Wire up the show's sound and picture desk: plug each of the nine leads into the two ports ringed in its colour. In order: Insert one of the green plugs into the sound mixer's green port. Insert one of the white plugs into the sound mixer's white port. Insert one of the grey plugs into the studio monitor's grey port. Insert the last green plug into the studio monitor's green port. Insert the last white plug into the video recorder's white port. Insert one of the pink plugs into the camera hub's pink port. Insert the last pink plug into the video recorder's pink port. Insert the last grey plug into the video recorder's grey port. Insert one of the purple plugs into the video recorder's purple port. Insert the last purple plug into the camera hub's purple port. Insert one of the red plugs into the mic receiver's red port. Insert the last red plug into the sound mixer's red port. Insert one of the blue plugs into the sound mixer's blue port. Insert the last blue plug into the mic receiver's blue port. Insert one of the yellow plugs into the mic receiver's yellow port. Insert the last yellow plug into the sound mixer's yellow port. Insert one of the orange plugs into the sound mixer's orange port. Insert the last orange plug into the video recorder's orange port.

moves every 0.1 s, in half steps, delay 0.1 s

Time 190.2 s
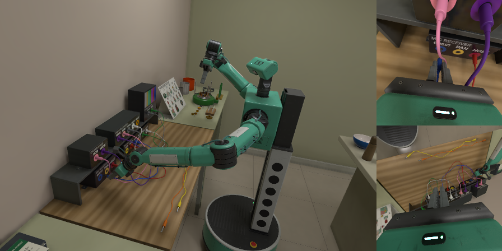C525 R527587591478593471474466410005e560566693 L418685483432571518525500597011e542618449

L499514504
hold
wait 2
L502498501
L496498502
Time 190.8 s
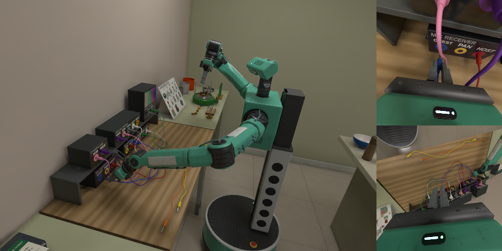C525 R527587591478593471474466410005e560566693 L417687484432571518525500597011e540619449

L492498504
L491498506
L491498506
L491496506
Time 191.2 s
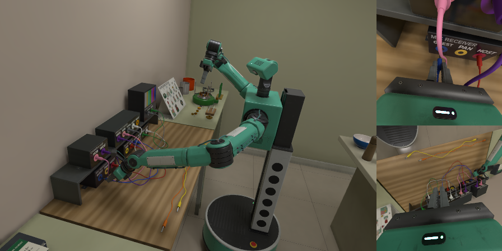C525 R527587591478593471474466410005e560566693 L415687484432571518525500597011e538619451

L493496503
hold
hold
hold
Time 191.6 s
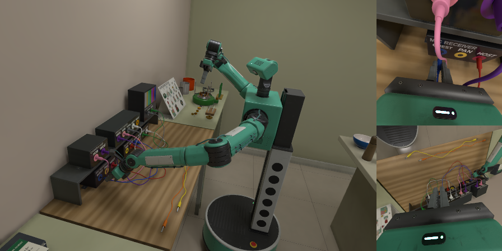C525 R527587591478593471474466410005e560566693 L414687484432571518526500597011e537619452

L495496504
L485496507500500503500
L479496509
L476496510500500503500
L470496511
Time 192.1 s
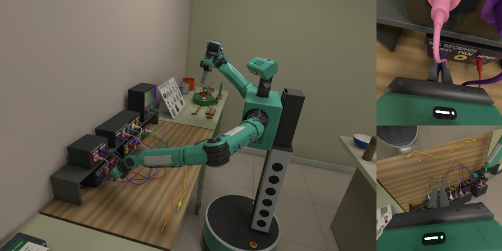C525 R527587590478593471474466410005e560566693 L411687485431570518526500597011e535619454

L468496511
L474496509
L484496506501498506500
L484496506
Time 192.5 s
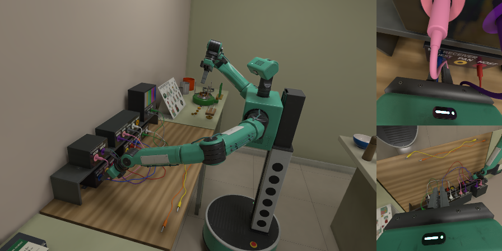C525 R528587590477593471474466410005e560566692 L408687486432571518526500597011e532620456

hold
L487496505
L498496503500498503500
L507496500
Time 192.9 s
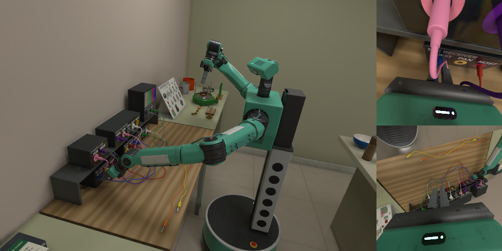C525 R527587591478593471474466410005e560566693 L408687486432571518526500597011e532620456

L510496500
L509496501500500500500
L508496503
hold
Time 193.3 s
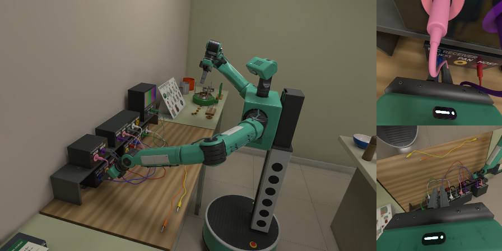C525 R527587591478593471474466410005e560566693 L409687486431570518525500597011e533620455

L504496501500500500500 B500500500
hold
hold
hold
L504496501500500500516
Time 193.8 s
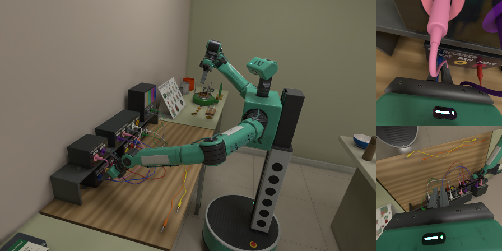C525 R527587591478593471474466410005e560566693 L409687486431570518525500597011e533620455

hold
hold
hold
L502496504
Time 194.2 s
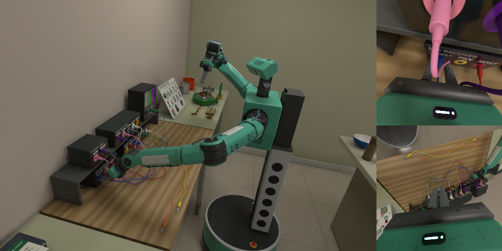C525 R527587591478593471474466410005e560566693 L409687486431570518525500597027e533620455

L514488500
L530478496
L555458488
L581440479500498500500
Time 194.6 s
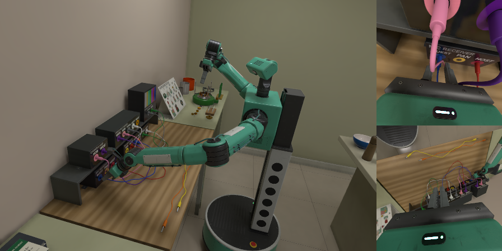C525 R526587591478593471474466410005e560566693 L414683485431570518525500597027e539619450

L596432472500482500500
L601434468500462500500
L604444471500446500500
L611454471500440500500
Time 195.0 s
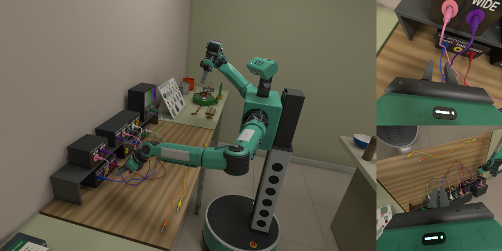C525 R527587591478593471474466410005e560566693 L435671478429570502502500600027e558620439

L618464476500436500500
L623476479501436498500
L628488482501436498500
L630496486500436497500
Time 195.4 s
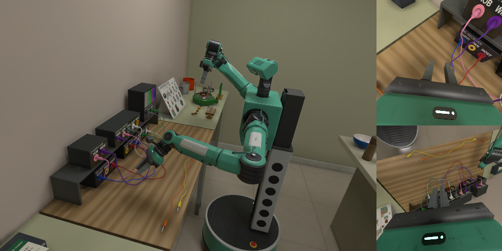C525 R527587591478593471474466410005e560566693 L459665474435570471459499591027e571624435

L630504489498436499500
L630514489500436500500e516508499
L625532486501434498500e509510501
L618552483501436498500
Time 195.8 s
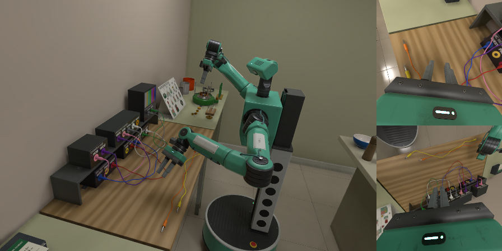C525 R527587591478593471474466410005e560566693 L486668471454570446423498563027e575626434

L600568483500440497500
L582576485500444497500
L560568488500458497500
L541554490500476497500
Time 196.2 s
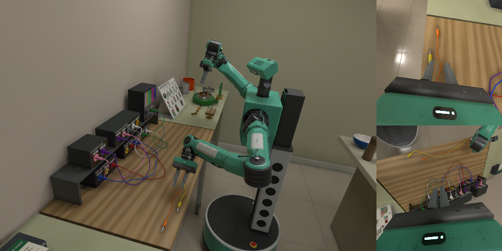C525 R527587591478593471474466410005e560566693 L502683467478571433405499530027e573625434

L526534494500488500500
L514516498
L507504500
hold
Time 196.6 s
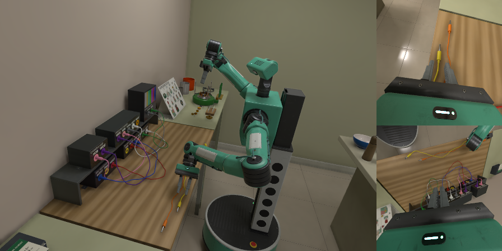C525 R527587591478593471474466410005e560566693 L506688466481571432403499525027e573625434

hold
L500502490500498497500
L497508476501494496500
L495518465500492497500
L495524462500490500500
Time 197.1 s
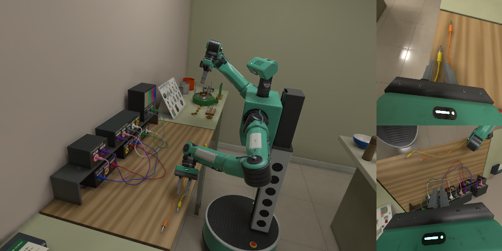C525 R527587591478593471474466410005e560566693 L505689463485571431403501523027e574626434

L498526469
L498522482
L501514491
L501506498
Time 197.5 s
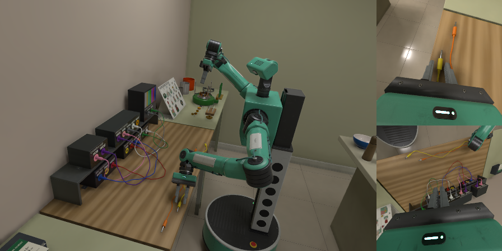C525 R527587591478593471474466410005e560566693 L504695457487571431402501519027e574626434

hold
hold
L502498501500500500473
hold
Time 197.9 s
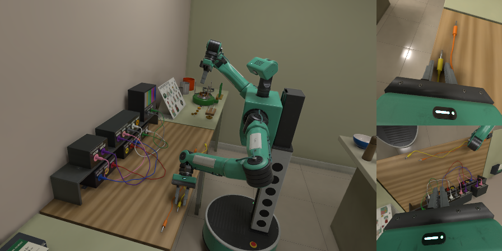C525 R527587591478593471474466410005e560566693 L504695457487571431402501519024e574626434

hold
hold
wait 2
L500486507
L495468514499502502500
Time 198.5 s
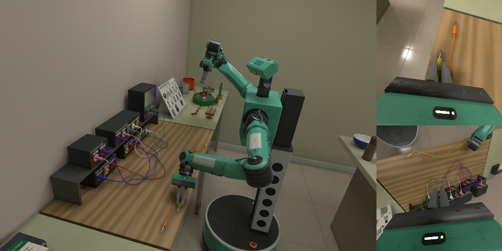C525 R527587591478593471474466410005e560566693 L504695457487571431402501519011e574626434

L485434528499514502500
L474408543500528500500
L461398551500544500500
L449402552500556500500
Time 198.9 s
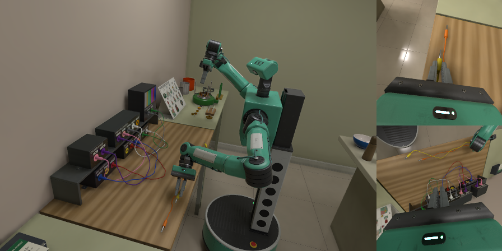C525 R527587591478593471474466410005e560566693 L499681464477571433405500532011e575625434

L427418551499560502500
L409438553499560502500
L393464551499562502500
L385482548500562500500
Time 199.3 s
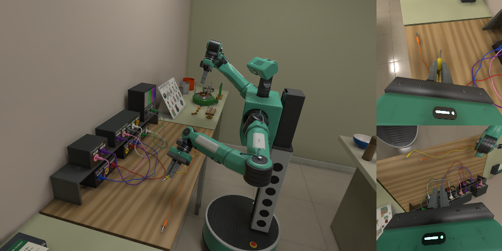C525 R527587591478593471474466410005e560566693 L483666475452571449428501569011e571624435

L383494544502562501500
L383496544502562501500
L384498546500562503500
L386498547500562503500
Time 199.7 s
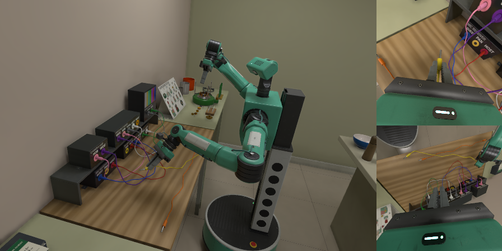C525 R527587591478593471474466410005e560566693 L458665484435571474464501593011e563622437

L387502545502562501500e445484525
L393510544502560501500e439482530
L403526539502556501500
L418548533502548501500
